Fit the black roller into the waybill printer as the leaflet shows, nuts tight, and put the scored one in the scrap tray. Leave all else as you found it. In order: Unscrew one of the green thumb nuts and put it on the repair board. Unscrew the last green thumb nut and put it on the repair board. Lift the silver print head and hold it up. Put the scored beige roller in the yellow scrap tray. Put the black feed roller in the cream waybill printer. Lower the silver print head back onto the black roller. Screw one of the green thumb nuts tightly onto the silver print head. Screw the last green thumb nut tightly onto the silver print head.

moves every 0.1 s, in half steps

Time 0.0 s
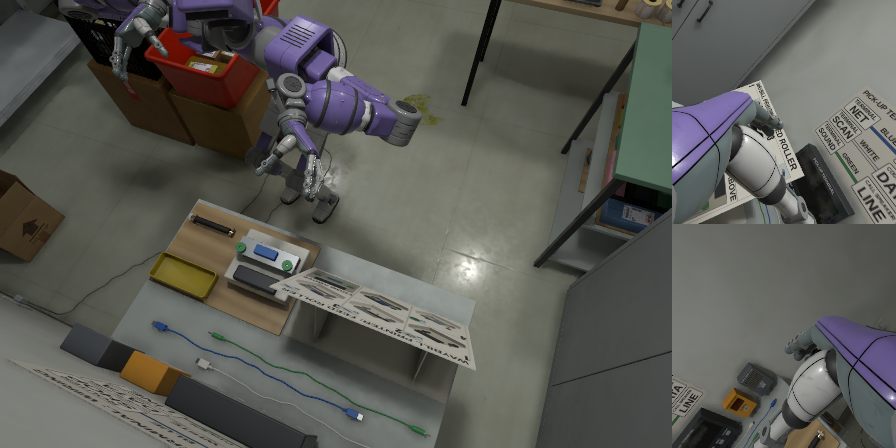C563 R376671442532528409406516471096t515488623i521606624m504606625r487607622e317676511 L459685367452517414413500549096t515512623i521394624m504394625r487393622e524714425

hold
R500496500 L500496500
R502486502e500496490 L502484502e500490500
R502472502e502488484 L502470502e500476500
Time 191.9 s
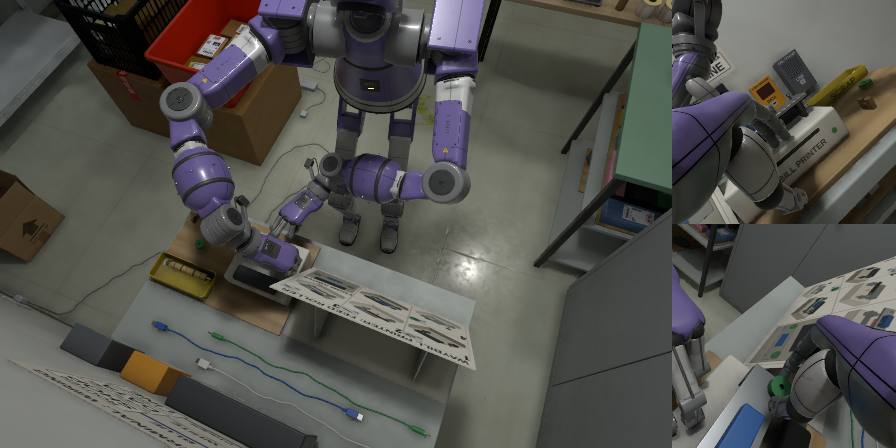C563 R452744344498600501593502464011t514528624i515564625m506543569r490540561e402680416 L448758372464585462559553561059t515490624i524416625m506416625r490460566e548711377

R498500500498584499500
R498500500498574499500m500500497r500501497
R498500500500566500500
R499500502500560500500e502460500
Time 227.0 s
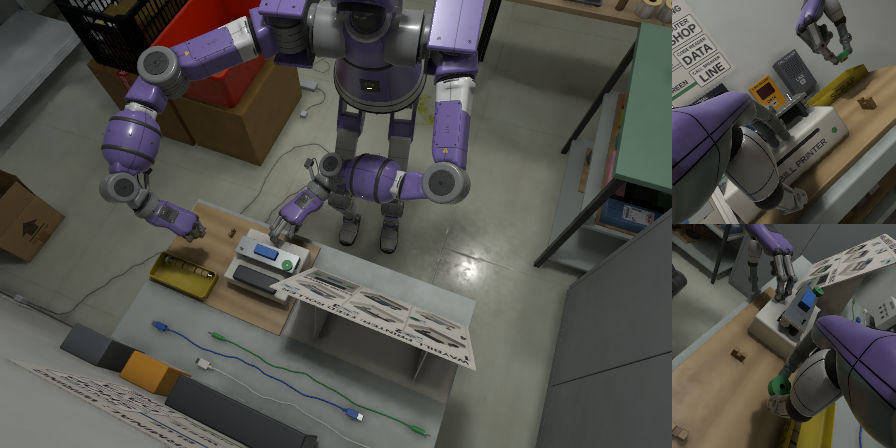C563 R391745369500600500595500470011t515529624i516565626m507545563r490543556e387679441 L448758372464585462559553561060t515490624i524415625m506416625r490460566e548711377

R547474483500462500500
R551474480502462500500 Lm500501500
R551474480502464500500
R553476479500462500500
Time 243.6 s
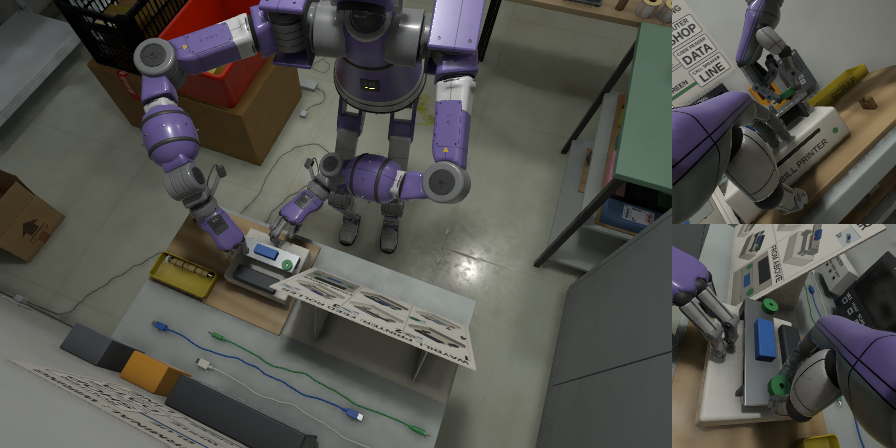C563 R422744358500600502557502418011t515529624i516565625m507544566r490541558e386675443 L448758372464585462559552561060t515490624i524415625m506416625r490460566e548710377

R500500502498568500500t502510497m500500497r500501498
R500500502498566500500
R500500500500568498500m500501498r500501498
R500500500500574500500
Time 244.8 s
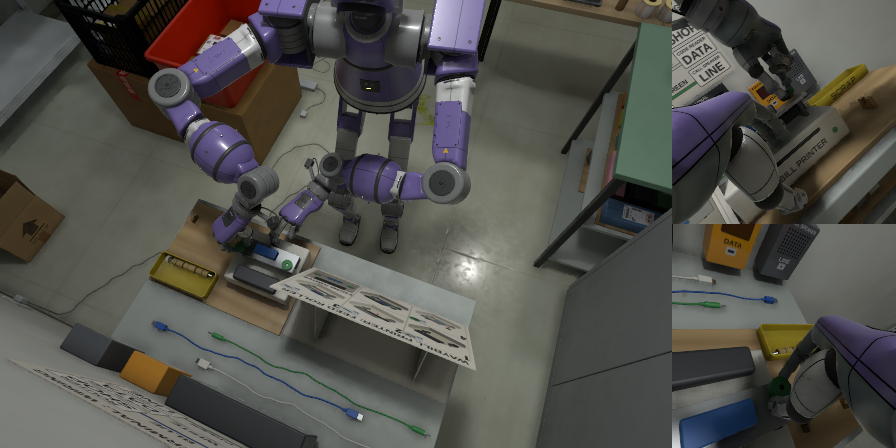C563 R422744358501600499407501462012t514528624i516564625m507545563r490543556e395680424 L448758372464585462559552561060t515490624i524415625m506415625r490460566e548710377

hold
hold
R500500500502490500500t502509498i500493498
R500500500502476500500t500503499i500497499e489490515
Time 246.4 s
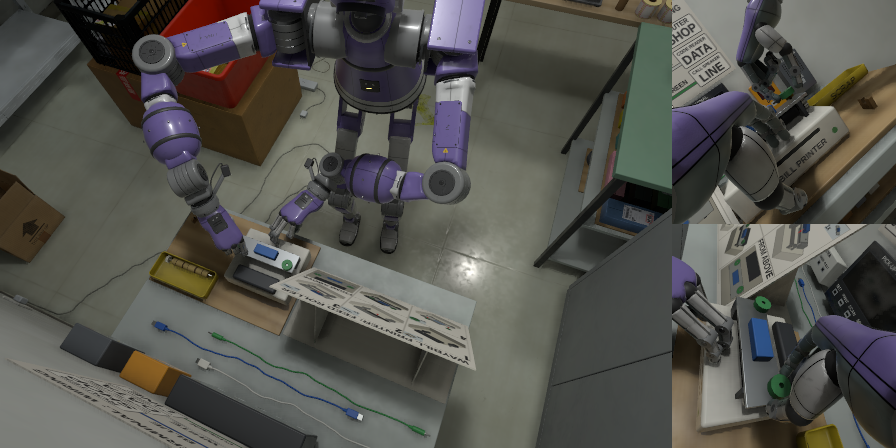C563 R421744358500600501560501420018t515524624i516569625m507544565r490542557e385673444 L448758372464585462559552561060t515490624i524415625m506415625r490460566e548711377

R502500500500420500500m500500506r500499505e513550468
R500502502500410500500t500499500m500500506r500499505
R500500500500404498500i499501500m499499505r500499505
R500498498500400500500m499499504
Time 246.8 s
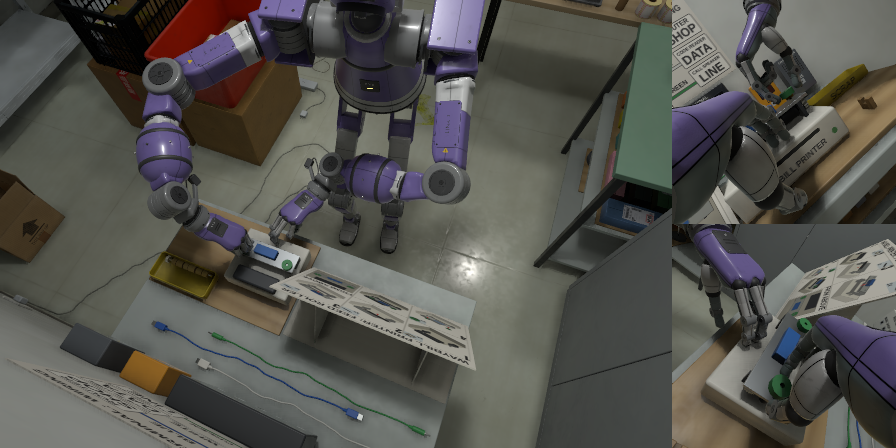C563 R422744358500600500597500474019t515523624i515570625m506543572r490541564e390682434 L448758372464585462559552561060t515490624i524415625m506415625r490460566e548710377

R502500500500398500500
R502502500500400502500m500500502r500500501e559500410
R500502500501400504500
R500498498501406504500e567488420
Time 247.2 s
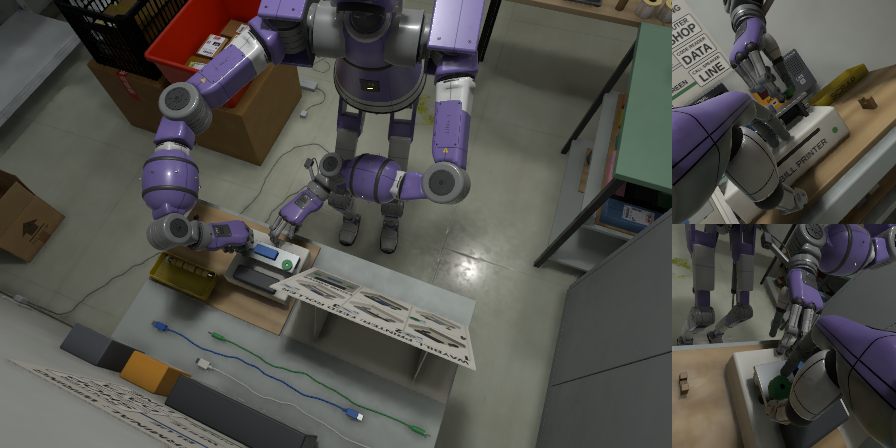C563 R422744358501600499589500546019t515523624i515571625m506543574r490541565e402683416 L448758372464585462559552561060t515490624i524415625m506415625r490460566e548710377

R500498500502436501500
R498498500501476504500
hold
hold
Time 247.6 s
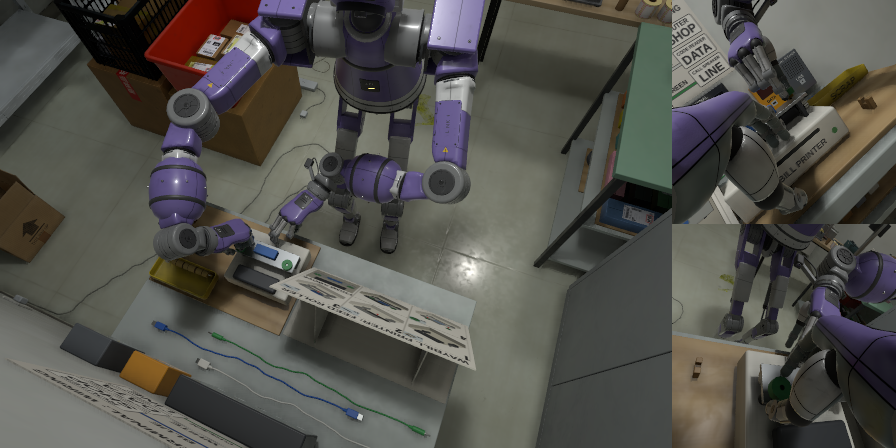C563 R422744358500600500578500562019t515523624i515571625m506543574r490541565e407682410 L448758372464585462559552561060t515490624i524415625m506415625r490460566e548710377

Rt500502500i500499500
R500500498500502502500t500505500i500496500
R500500498500504500500
R498500500500506500500t500504500i500496500
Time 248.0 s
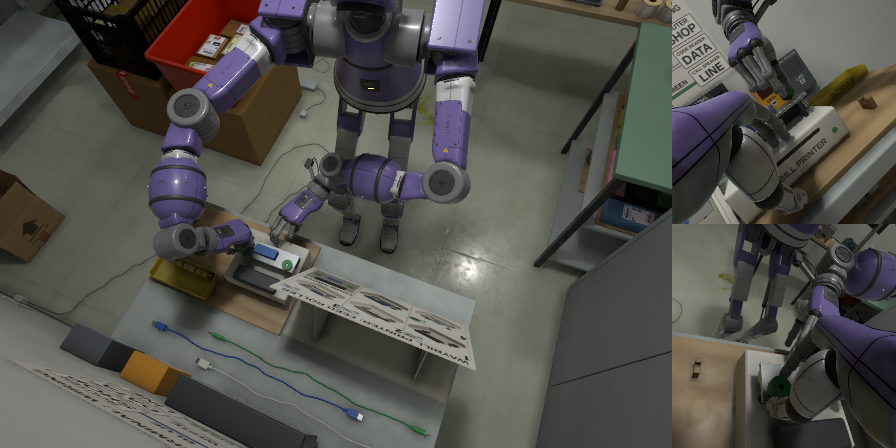C563 R422744358500600500579500561014t515527624i515568625m506543574r490541565e407682410 L448758372464585462559552561060t515490624i524415625m506415625r490460566e548710377

R498502500500514500500t500504500i500496500
R500500500500530500500t500499500i500499500
R500500500500562500500t501504499i501495499m500500499
R498500500500592500500t501508498i501491498m500500497r500500497e437496574
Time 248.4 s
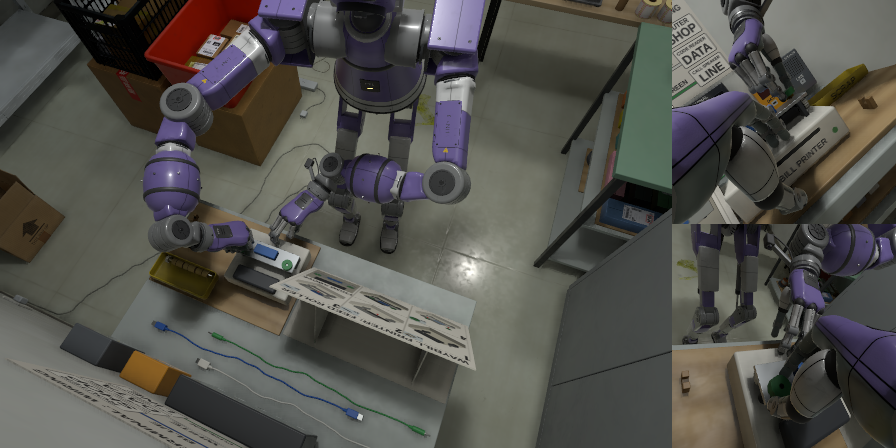C563 R422744358499600500595501531012t515528624i516566625m506543574r490541565e403683415 L448758372464585462559552561060t515490624i524415625m506415625r490460566e548710377

R498500500500608500500t501511497i501490497
R498500500500612498500i501490497m500500497 Lm501501500
R498500500498614499500i501488497m500500497r500500497e447484597
R498498500498610499500i501489497m500500497
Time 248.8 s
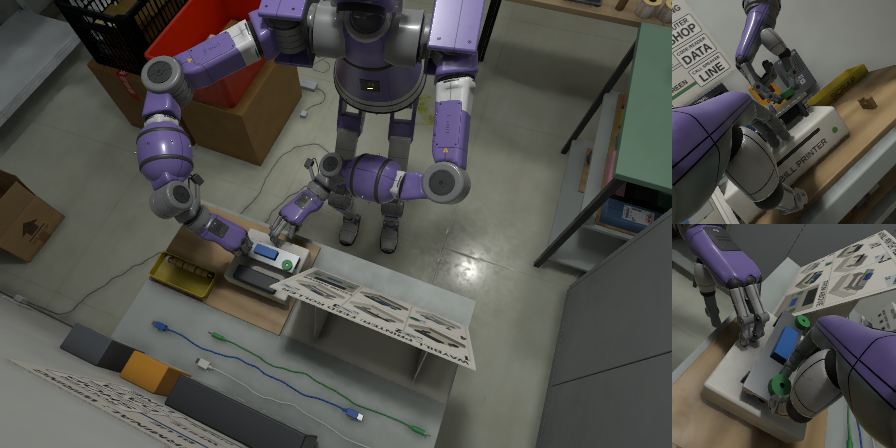C563 R422744358499600502587502451010t515530624i515566625m506543570r490541562e389680434 L448758372464585462559552561060t515490624i524415625m507415625r490460566e548710377

R498498500498596499500t501509498m500500497r500500497
R498500500498580499500m500500497r500501497
R498500500498574500500e490480529 Lm499500500
R500500500500570500500m500500497r500501497
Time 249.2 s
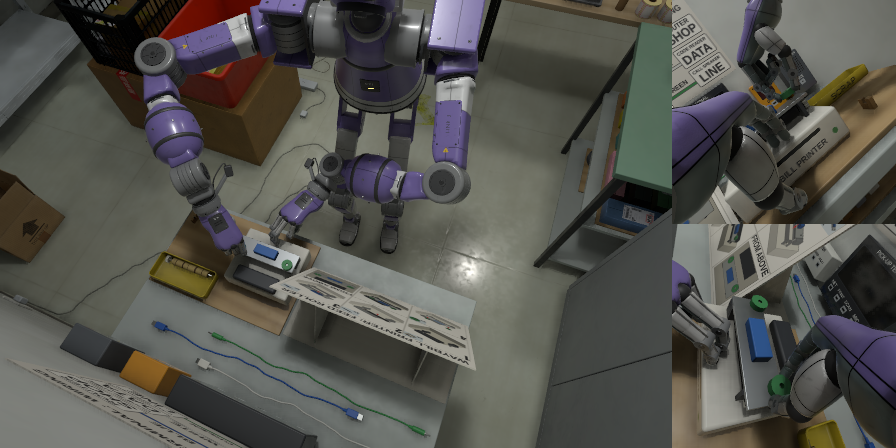C563 R422744358500600501544501410010t515529624i515566625m506543566r490542558e385676445 L448758372464585462559552561060t515490624i524415625m506416625r490460566e548710377

R500500500500572500500
R500500500500572500500
R500500500500580500500m500501498r500501499
R500500500498590500500
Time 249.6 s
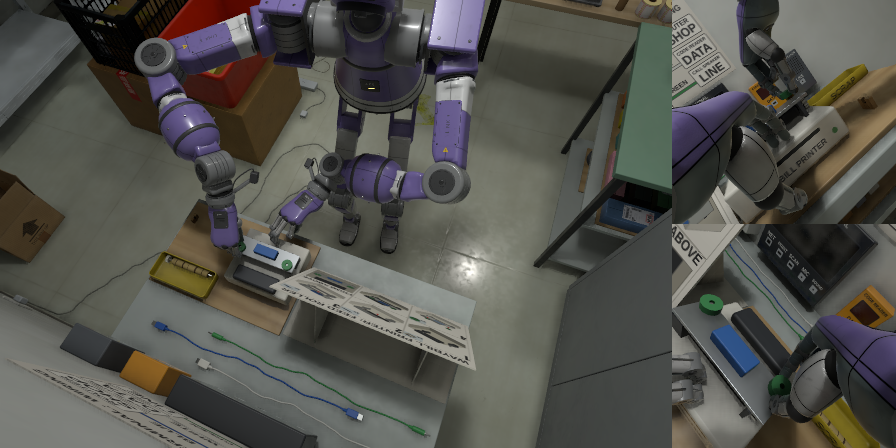C563 R422744358501600502489502401011t515529624i515566625m506544564r490542556e385677445 L448758372464585462559552561060t515490624i524415625m506416625r490460566e548710377

R498500500498598500500 Lm501500500
R500500498498608500500e527514430
R500500498500610500500
R500498498500612502500
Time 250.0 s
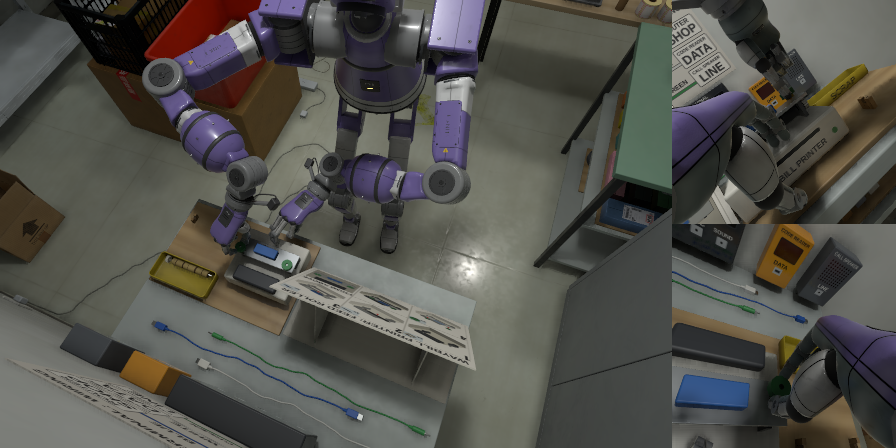C563 R422744358502600499422501438011t514528624i515565625m506544563r490543556e390680432 L448758372464585462559552561060t515490624i524415625m507415625r490460566e548710377

R500500500500586502500e541512431
R500500500502542501500
Rt502512497i501491498m500501500
hold
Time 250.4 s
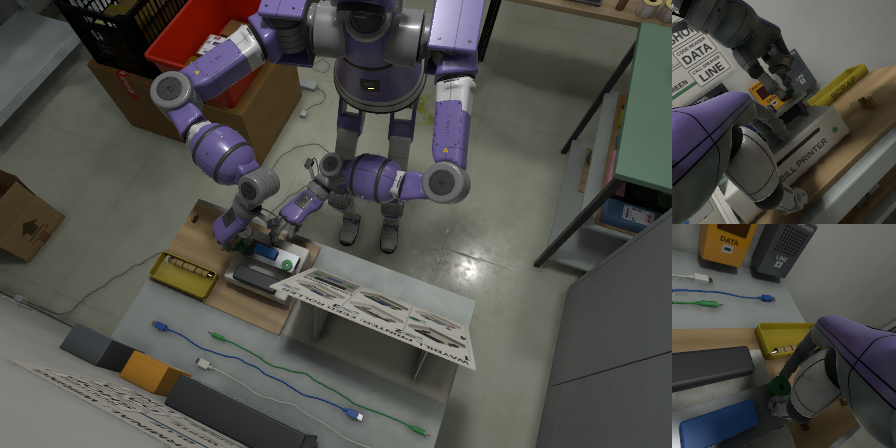C563 R422744358501600500407501463012t514528624i515565625m506545563r490543556e396682423 L448758372464585462559552561060t515490624i524415625m507415625r490460566e548710377

hold
R500500500500490500500t501506499i501495499
R500500500500476500500t500499500i500500499m500499500
R498500500500446500500i500501500 Lm499500500
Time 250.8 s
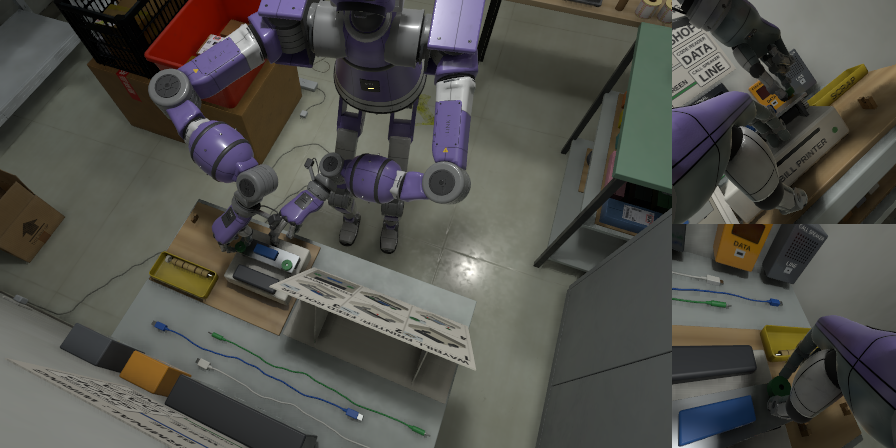C563 R422744358501600500413501451013t515527624i515566625m506545563r490543556e395681425 L448758372464585462559552561060t515490624i524415625m507415625r490460566e548710377

R498500500500418500500t499498500i500502500
R500500500500402498500t499498500i500502500e461484577
R500500500500400498500t499498500i500502500
R500500502500398498500i500501500
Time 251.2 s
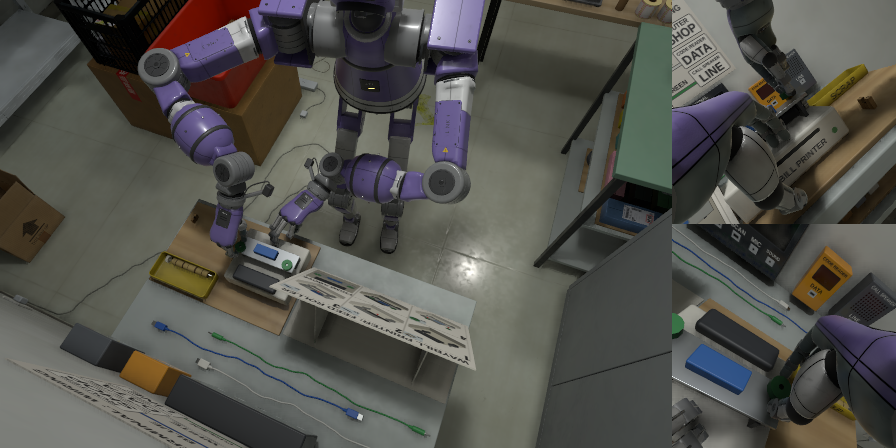C563 R422744358500600501466501406016t514525624i515568625m506544563r490543556e387679439 L448758372464585462559552561060t515490624i524415625m506415625r490460566e548710377

R500500502500400498500t500498500i500501500m500499505r500499504e481480552
R500500500498410499500t501499500i500501500m500500506r500499505
R500498498498424499500i500501500m500500506r500499505
R498498499500428498500m500500502r500499505e500488500
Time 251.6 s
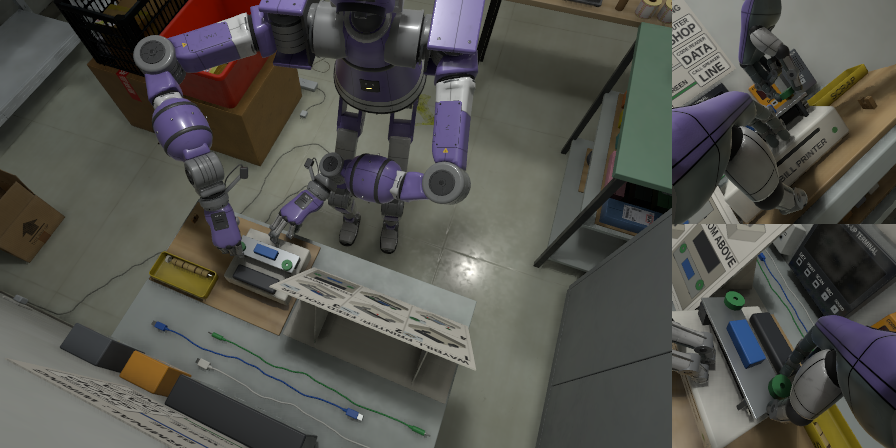C563 R422744358499600501529501404018t515524624i515569625m507544569r490542561e385676446 L448758372464585462559552561060t515490624i524415625m506415625r490460566e548711377

R498498499500430498500i500501500m500500502r500499504
R500498498500432498500m500500502r500499504
R500502500500426500500e509532475
R502500500500414500500m500500502
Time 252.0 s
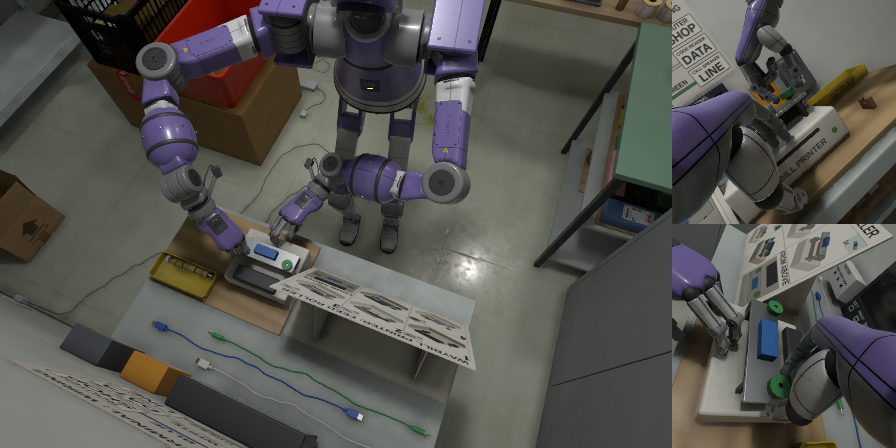C563 R421744358499600501574501433018t515524624i515570625m507543571r490540565e386678442 L448758372464585462559552561060t515490624i524415625m506415625r490460566e548710377

R500502500500404498500m500500502
R501498498500402498500m500500502
R502500500500400500500m500500502
R500500500500400502500m500500502e555504411
